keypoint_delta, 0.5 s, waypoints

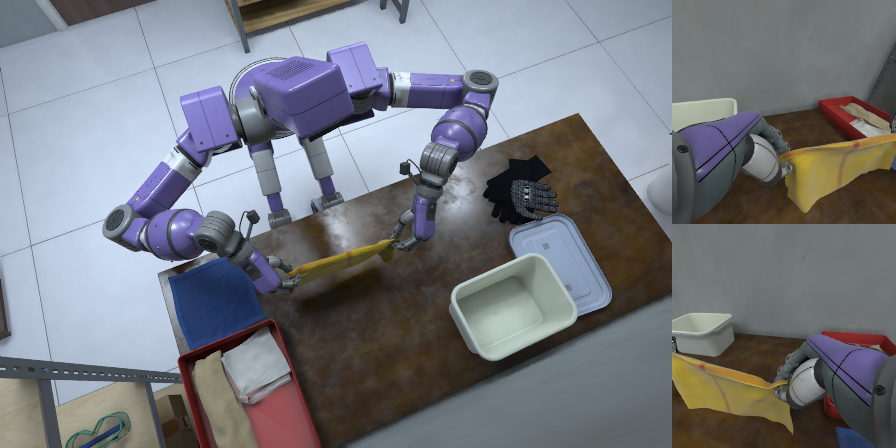R -104 1018 254, 55 81 19, 34 -1 -94, 0, tips 16 41 123, 24 55 125, 7 55 124, -10 43 56. L 144 1018 341, -55 81 -19, -32 1 95, 0, tips 16 -43 122, 23 -56 125, 6 -55 124, -10 -44 56. Base. Camera 1200, 0 94 35, 100 0 0

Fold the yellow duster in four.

R494507495511488511511490511t500510496i499496498m499496498r500499501 L508507499486488502486489502t501493498i499505498m499504498r500500500 B500500500
